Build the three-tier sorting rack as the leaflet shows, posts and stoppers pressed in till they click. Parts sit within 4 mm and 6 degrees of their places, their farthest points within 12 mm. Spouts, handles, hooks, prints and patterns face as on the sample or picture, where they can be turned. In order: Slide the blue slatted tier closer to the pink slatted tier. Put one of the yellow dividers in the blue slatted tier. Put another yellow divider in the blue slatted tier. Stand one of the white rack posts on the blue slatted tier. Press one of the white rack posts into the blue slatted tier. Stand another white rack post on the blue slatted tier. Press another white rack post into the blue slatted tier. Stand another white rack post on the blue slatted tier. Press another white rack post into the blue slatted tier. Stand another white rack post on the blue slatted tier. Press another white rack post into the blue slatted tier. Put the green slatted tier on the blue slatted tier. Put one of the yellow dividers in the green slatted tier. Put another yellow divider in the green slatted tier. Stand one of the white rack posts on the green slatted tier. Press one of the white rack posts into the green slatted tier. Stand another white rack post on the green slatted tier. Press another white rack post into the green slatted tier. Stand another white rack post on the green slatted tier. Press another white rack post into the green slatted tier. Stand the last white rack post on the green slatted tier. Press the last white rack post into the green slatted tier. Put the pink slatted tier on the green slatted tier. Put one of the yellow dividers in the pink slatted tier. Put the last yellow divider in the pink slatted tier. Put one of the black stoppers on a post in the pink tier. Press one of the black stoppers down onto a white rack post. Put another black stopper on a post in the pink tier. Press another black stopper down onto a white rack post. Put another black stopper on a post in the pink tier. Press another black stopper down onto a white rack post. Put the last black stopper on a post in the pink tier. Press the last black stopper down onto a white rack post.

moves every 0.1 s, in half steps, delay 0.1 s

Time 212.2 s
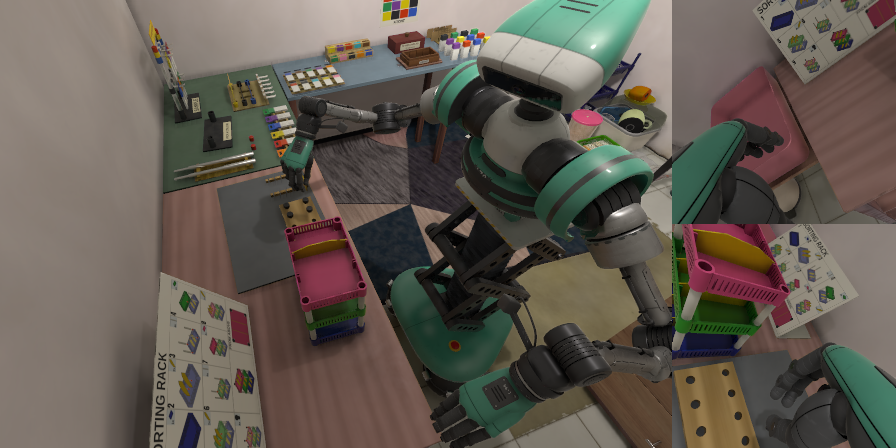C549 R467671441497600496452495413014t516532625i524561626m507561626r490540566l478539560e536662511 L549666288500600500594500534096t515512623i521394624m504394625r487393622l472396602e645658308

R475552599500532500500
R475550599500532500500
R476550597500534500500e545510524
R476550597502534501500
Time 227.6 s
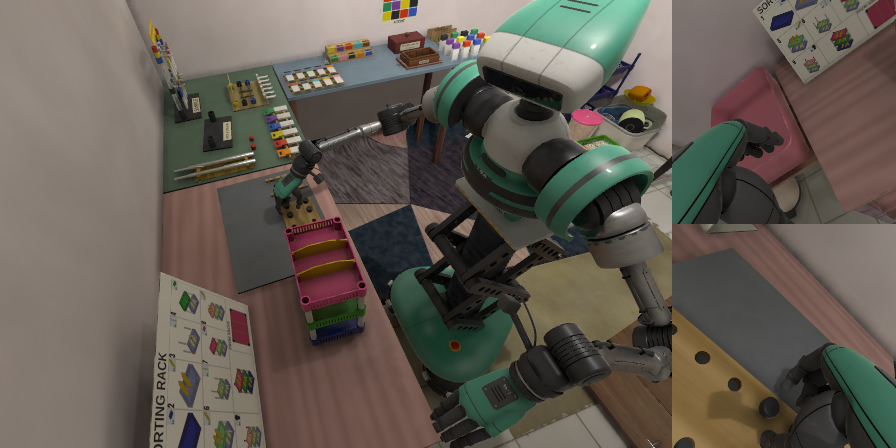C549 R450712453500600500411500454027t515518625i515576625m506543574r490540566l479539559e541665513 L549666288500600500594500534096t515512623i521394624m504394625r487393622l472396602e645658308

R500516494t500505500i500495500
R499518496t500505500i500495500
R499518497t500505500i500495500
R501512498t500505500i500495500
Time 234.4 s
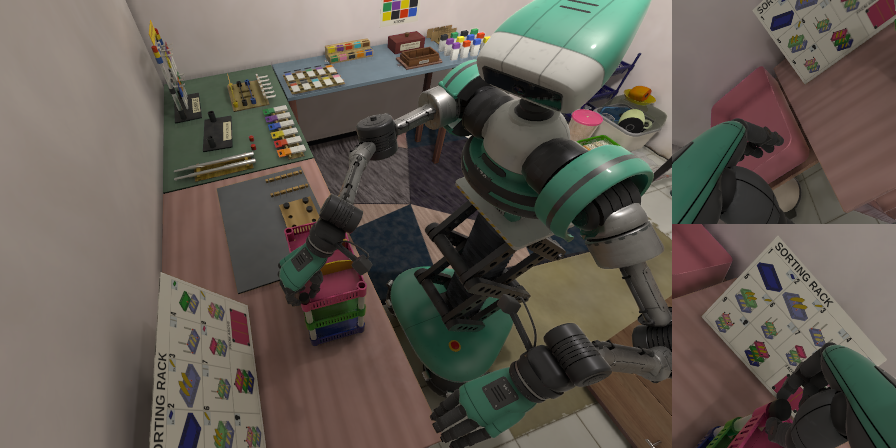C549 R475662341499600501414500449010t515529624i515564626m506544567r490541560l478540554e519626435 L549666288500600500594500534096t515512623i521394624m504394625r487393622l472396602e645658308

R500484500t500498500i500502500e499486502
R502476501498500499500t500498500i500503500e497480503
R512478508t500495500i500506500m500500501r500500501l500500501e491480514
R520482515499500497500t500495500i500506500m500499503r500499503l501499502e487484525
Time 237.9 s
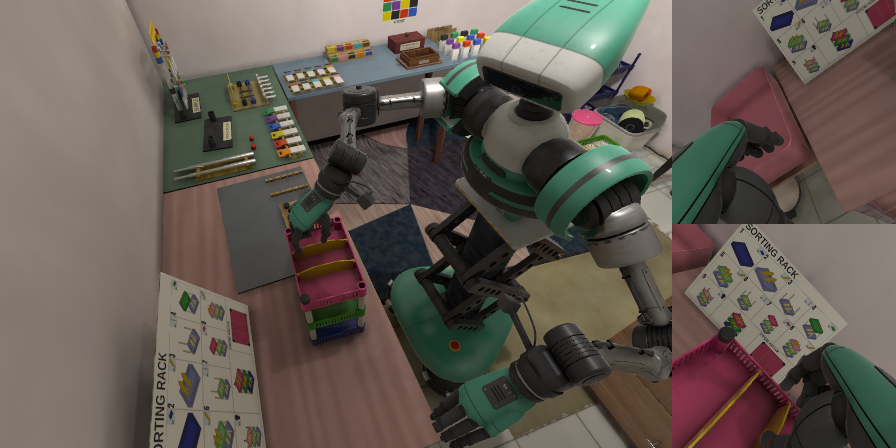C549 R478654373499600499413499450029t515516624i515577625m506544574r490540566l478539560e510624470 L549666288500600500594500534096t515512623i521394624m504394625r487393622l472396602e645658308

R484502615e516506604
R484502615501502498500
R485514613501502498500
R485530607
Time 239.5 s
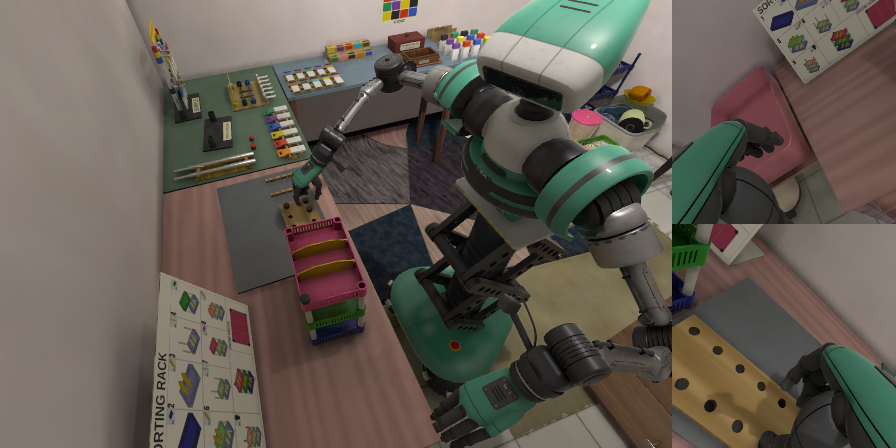C549 R468698450500600500411500455029t515516624i515578625m506544574r490540566l478539560e538631529 L549666288500600500594500534096t515512623i521394624m504394625r487393622l472396602e645658308

R495558540
R497542520
R501522504
hold
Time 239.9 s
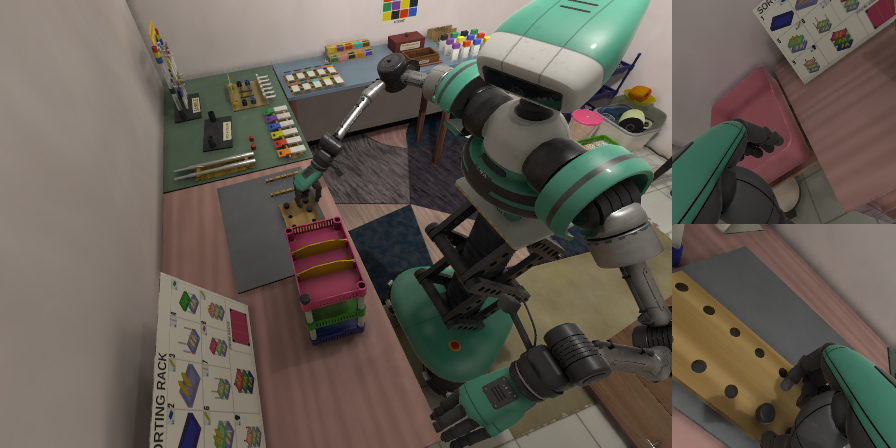C549 R466710459500600500410500456029t515516624i515578625m506544574r490540566l478539560e541632530 L549666288500600500594500534096t515512623i521394624m504394625r487393622l472396602e645658308

hold
R500498500
Rt500503500i500498500
R498504499t500506500i500495500
R499512497i500495500
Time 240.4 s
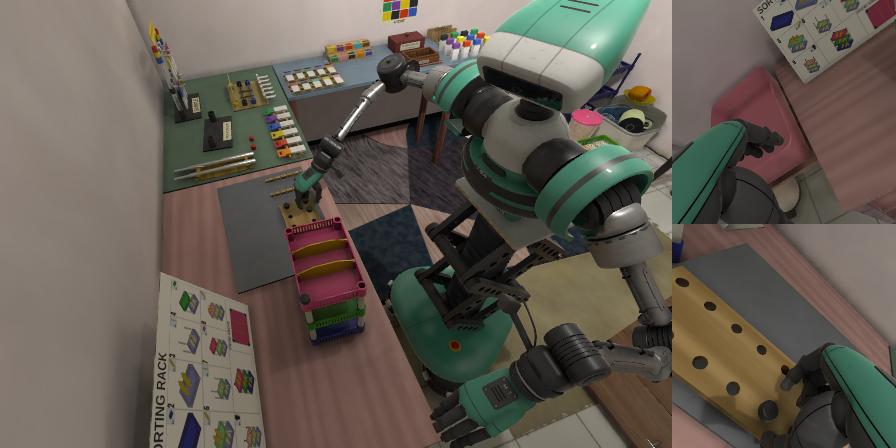C549 R467711459500600500410500456028t515517624i515577625m506544574r490540566l478539560e541633530 L549666288500600500594500534096t515512623i521394624m504394625r487393622l472396602e645658308

R501518498t500504500i500495500
R501522498t500504500i500495500
R501520498i500495500
R500516500t500504500i500495500
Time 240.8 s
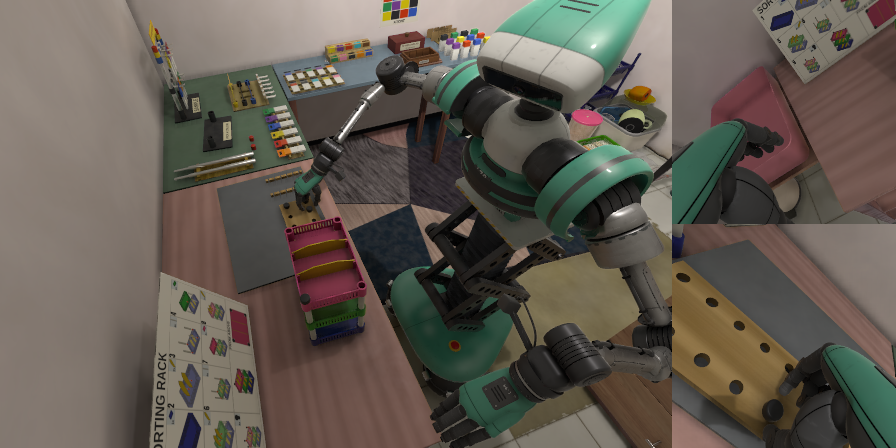C549 R466714459500600500410500456019t515523624i515571626m506544574r490540566l478539560e540634529 L549666288500600500594500534096t515512623i521394624m504394625r487393622l472396602e645658308

R499508502t500504500i500495500
R500504500t500504500i500495500
Rt500504500i500494500
Rt500504500i500494500
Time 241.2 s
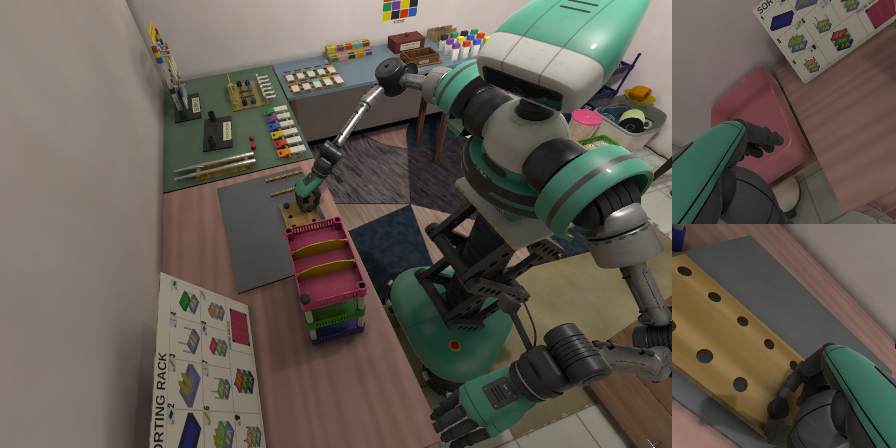C549 R466717459500600500410500456012t515528624i515565626m506544574r490540566l478539560e540635529 L549666288500600500594500534096t515512623i521394624m504394625r487393622l472396602e645658308

Rt500501499i500497499
Rt501505499i501494498m500500499r500501499l501500499
R501502503t501510497i502490496m500500497r500500497l501500497
hold
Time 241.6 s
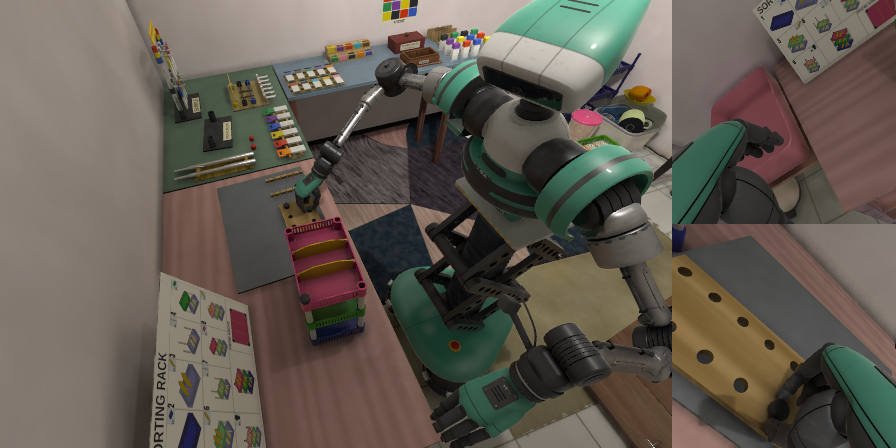C549 R466717458500600500410500456010t515528624i515562626m506544574r490540565l479539559e540635529 L549666288500600500594500534096t515512623i521394624m504394625r487393622l472396602e645658308

R502500501t500511497i501490497m500500497r500500497l501500497
Rt500510498m500500497r500500497l501501497
Rm500500497r500500497
R500490500t501509498i502489497m500500497r500500497l500500498
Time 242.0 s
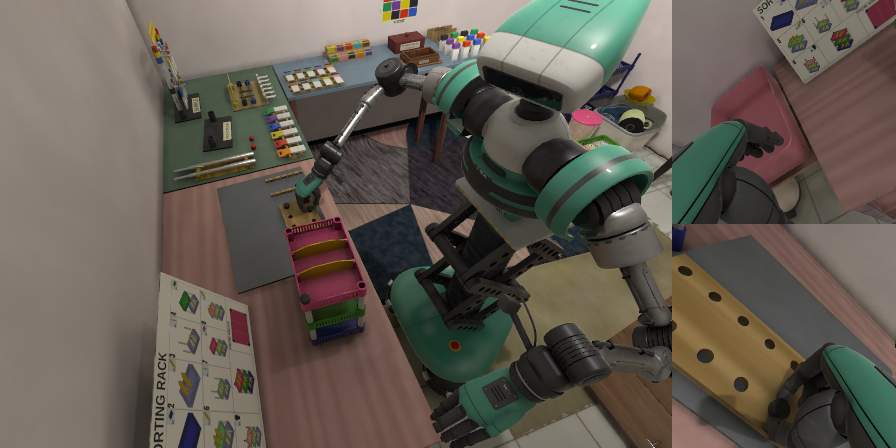C549 R466717459500600500410500456008t515530624i515562625m506544570r490540561l479539555e540635529 L549666288500600500594500534096t515512623i521394624m504394625r487393622l472396602e645658308

R500476500m500500497r500501497l500500498
R504454489
R511434472m500500497l500501498
R516420453m500500497r499501499
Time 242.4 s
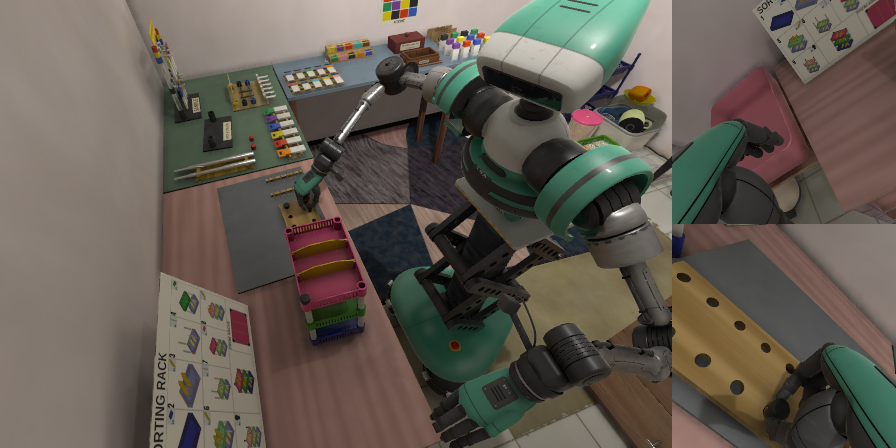C549 R467711457500600500410500456008t515530624i516562625m507544566r491541558l479540553e540633530 L549666288500600500594500534096t515512623i521394624m504394625r487393622l472396602e645658308

R522414440
R523412432500498500500m500501498r499501499l500501499
R525412431
R525414432e470490477
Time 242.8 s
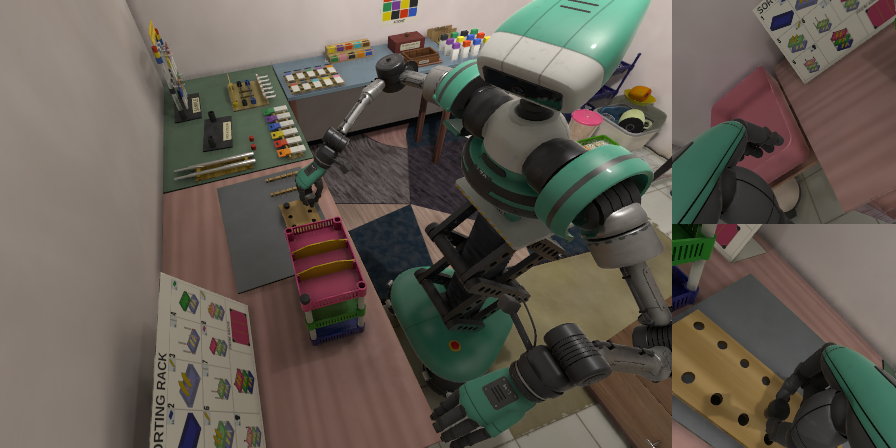C549 R471695447499600500410499456008t515530624i516562625m507544563r490541557l479541551e539632529 L549666288500600500594500534096t515512623i521394624m504394625r487393622l472396602e645658308

R525414432r500502499l500501500
R523414432500498500500
R525414432
R525412432501498498500
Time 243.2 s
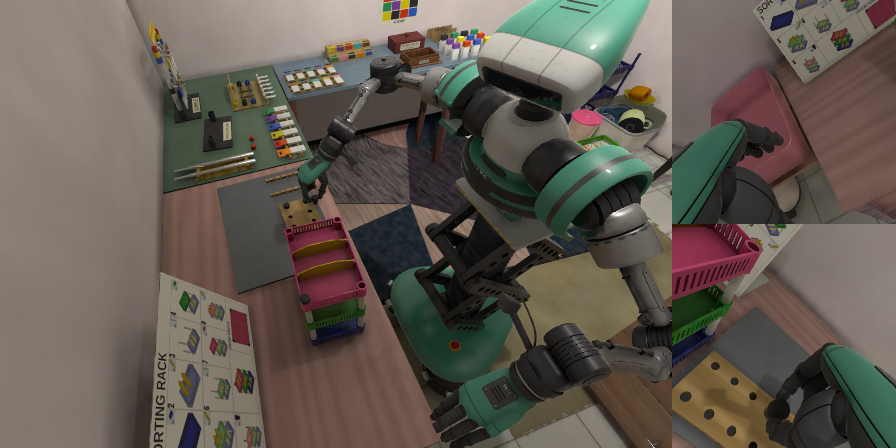C549 R476678433499600500411499455009t515530624i516562625m507545563r490543556l478542551e532630523 L549666288500600500594500534096t515512623i521394624m504394625r487393622l472396602e645658308

R525412432
R524416428500498500500
R526424424e455478434
R531440415500498500500e455478426
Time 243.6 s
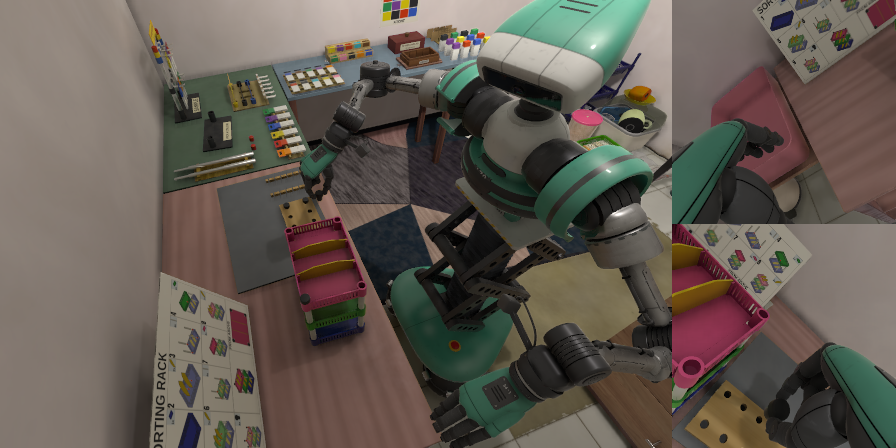C549 R481660419500600500411500454009t515530624i516562625m507545563r490543556l478542551e522628512 L549666288500600500594500534096t515512623i521394624m504394625r487393622l472396602e645658308

R536462405e456484411
R539484397500498500500e460492404
R538494394500498500500e468494401
R538500394500496500500e477494399
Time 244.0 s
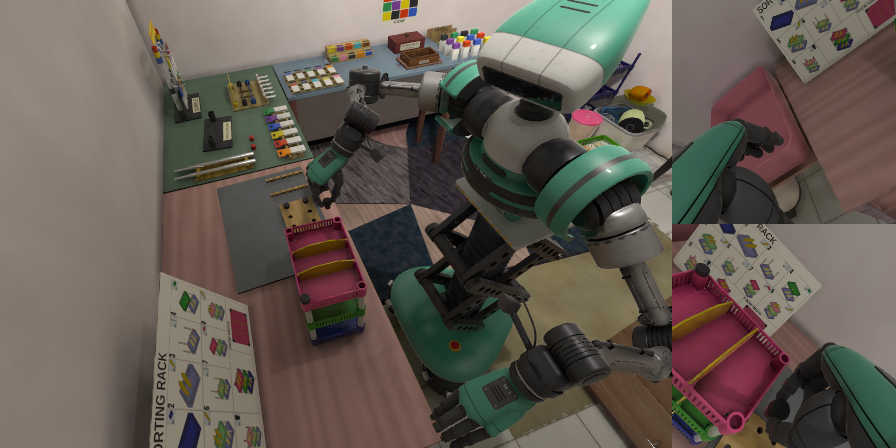C549 R488651400500600501412500453009t515530624i516562625m507545563r490543556l478542551e513625494 L549667288500600500594500534096t515512623i521394624m504394625r487393622l472396602e645658308

R538500394e484494397
R540500395e491494400
R540500395498498499500e498492398
R538500394e507492399
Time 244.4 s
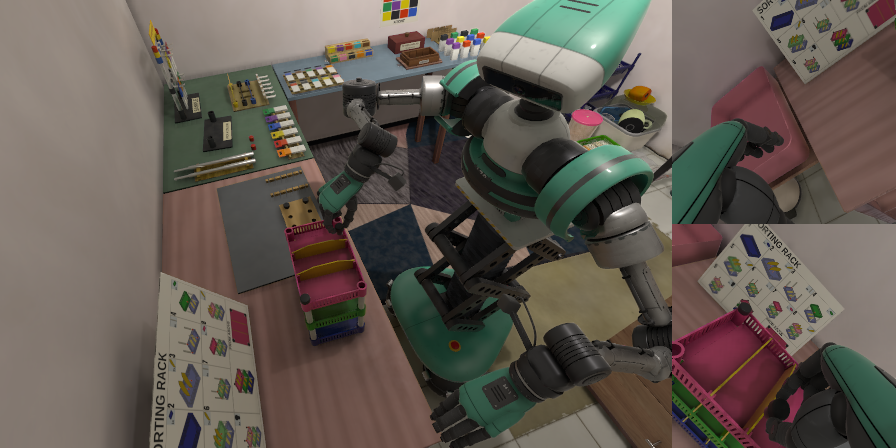C549 R496651378500600501413500451009t515530624i516562625m507545563r490543556l478542551e510623473 L549666288500600500594500534096t515512623i521394624m504394625r487393622l472396602e645658308

R538504394497498501500t502510497e514492397
R536508405497498501500
R532518418
R518524445
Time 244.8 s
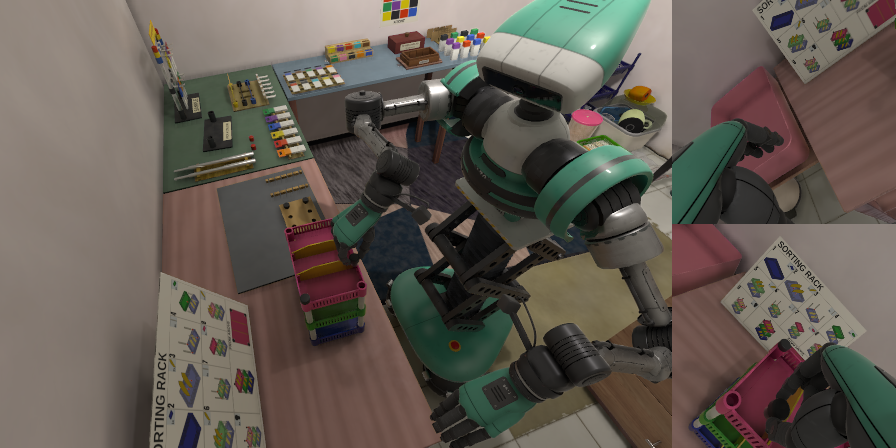C549 R503652356500600501413500450009t515530624i516562625m507545563r490543556l478542551e512621452 L549667288500600500594500534096t515512623i521394624m504394625r487393622l472396602e645658308

R508528475
R501520496
R499508502500498500500
hold
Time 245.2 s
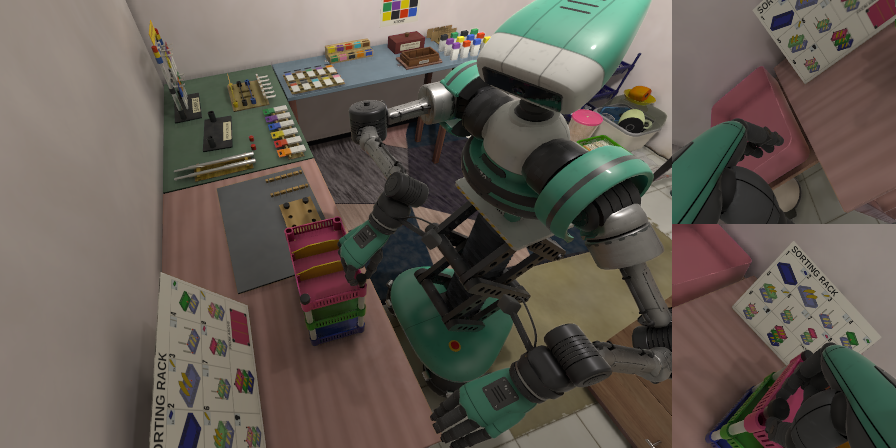C549 R506657349500600500413500450009t516530624i516562625m507545563r490543556l478542551e514624445 L549666288500600500594500534096t515512623i521394624m504394625r487393622l472396602e645658308

hold
R506502502
R511506506498500499500
R507510504
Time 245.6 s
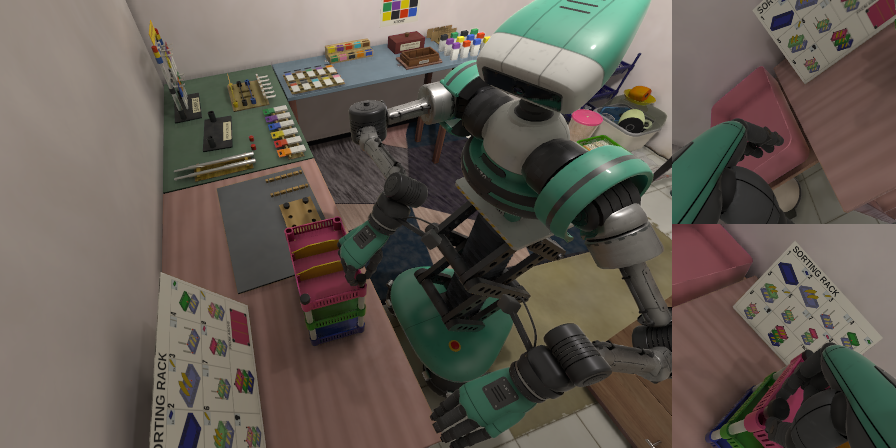C549 R506657349500600500414500449009t516530624i516562625m507545563r490543556l478542551e514624446 L549666288500600500594500534096t515512623i521394624m504394625r487393622l472396602e645658308

R499508504
R495508503
R497506501
R497506501
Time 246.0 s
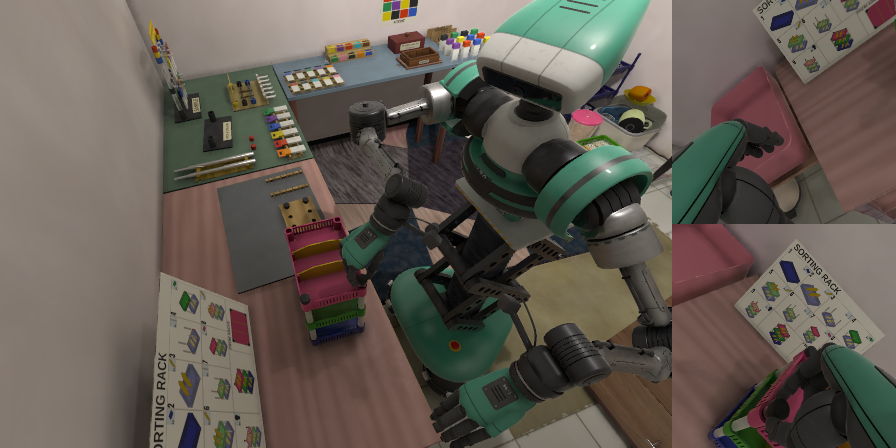C549 R507659350500600500414500449009t516530624i516562625m507545563r490543556l478542551e514625447 L549666288500600500594500534096t515512623i521394624m504394625r487393622l472396602e645658308

R497506501
R497510501
R500512500
hold
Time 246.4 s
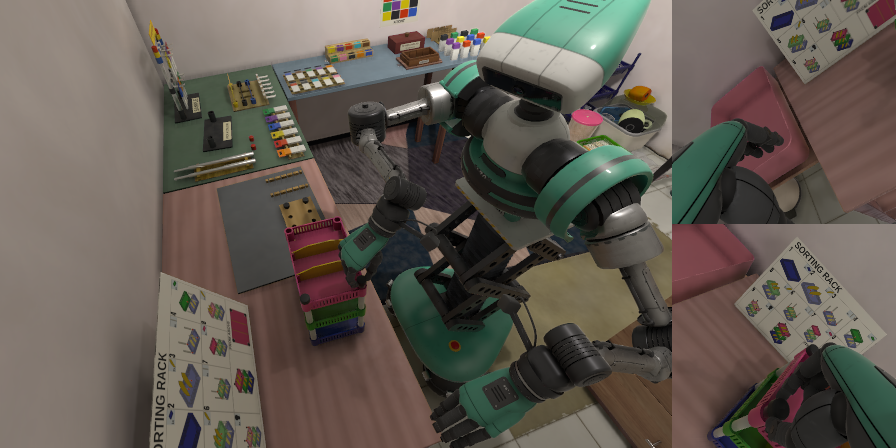C549 R506661350500600500414500449009t516530624i516562625m507545563r490543556l478542551e514626447 L549666288500600500594500534096t515512623i521394624m504394625r487393622l472396602e645658308

R500504500
hold
hold
Rt501507498i501492498
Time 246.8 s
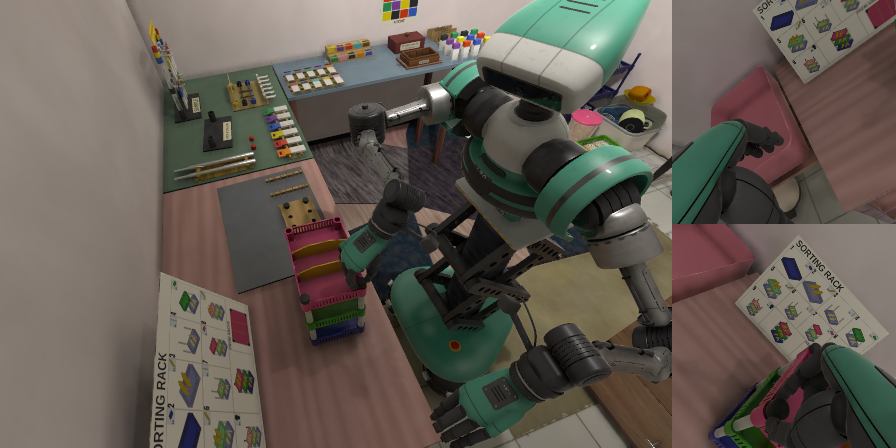C549 R506662350500600500414500449009t516530624i516562625m507545562r490543556l478542551e514626447 L549666288500600500594500534096t515512623i521394624m504394625r487393622l472396602e645658308

R500502500t500502499i500497499
R500500500t500499500i500501500
R502494501t500499500
R502484501t500499500i500502500
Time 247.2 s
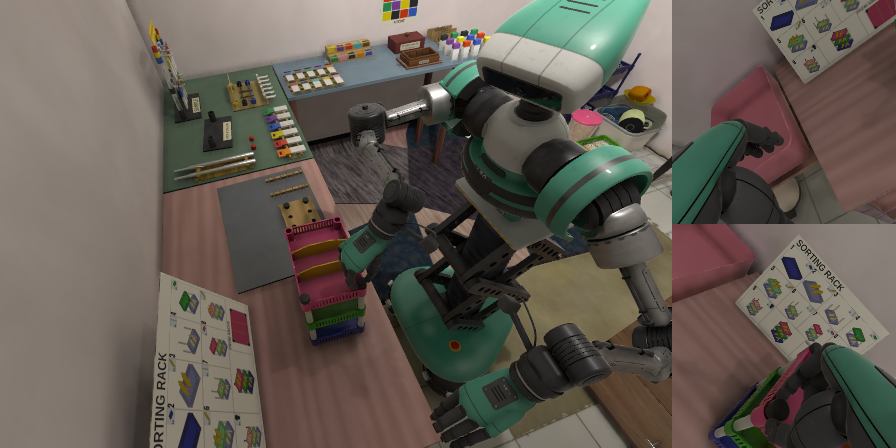C549 R506662350500600500414500449011t515528624i516563626m507545562r490543556l478542551e514627447 L549666288500600500594500534096t515512623i521394624m504394625r487393622l472396602e645658308

R503480503t500498500i500502500
R510480508t500495500i500507500m500500502r500499501l500499501e499484502
R521484511t500494500i500507500m500499506r500500503l500500503
R529492514499500502500t500496500m500498507r500499504l500499504
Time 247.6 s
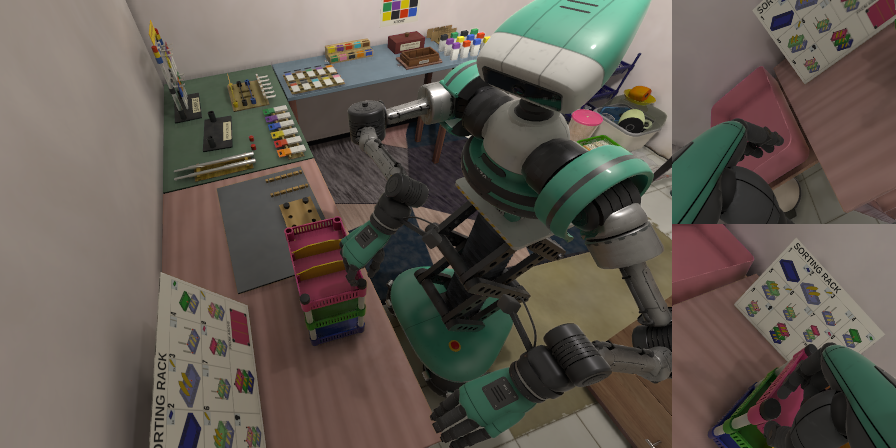C549 R507658351500600500414500449017t515524624i516568626m507545564r490543557l478542551e514625447 L549666288500600500594500534096t515512623i521394624m504394625r487393622l472396602e645658308

R528504516m500499507r500497505l501498506
R518510510m500500505r500498506
R507514504m500500504l500500502
R501516503r500500502l500500502
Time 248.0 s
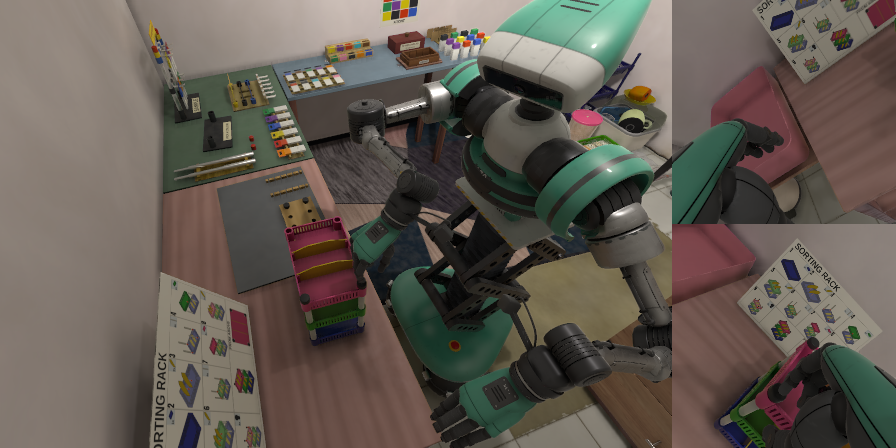C549 R512659353499600499414499449021t515522624i516572626m507543572r490540563l478540558e513625449 L549666288500600500594500534096t515512623i521394624m504394625r487393622l472396602e645658308

R501520503i499501500r500500502
R501526504
R501532504
R499536504l501499500
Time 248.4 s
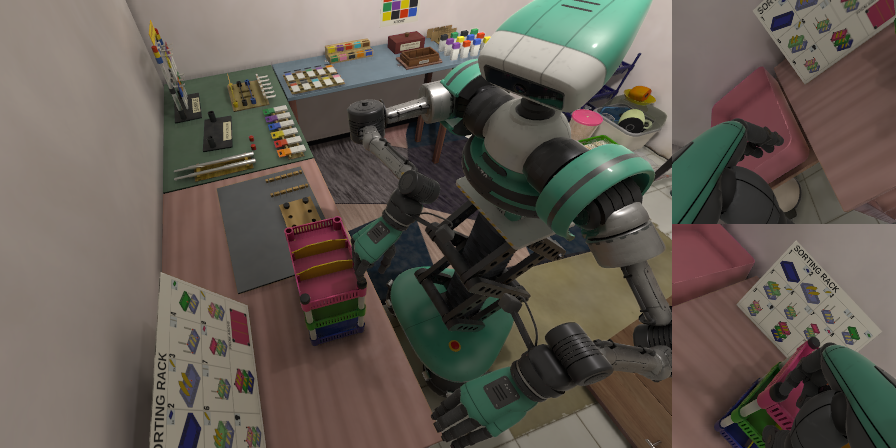C549 R512660353498600497414497449021t515522624i515572625m507543574r490540566l478540559e513626449 L550666288500600500594500534096t515512623i521394624m504394625r487393622l472396602e645658308

R499538504
R499538504
hold
R499538504i500501502
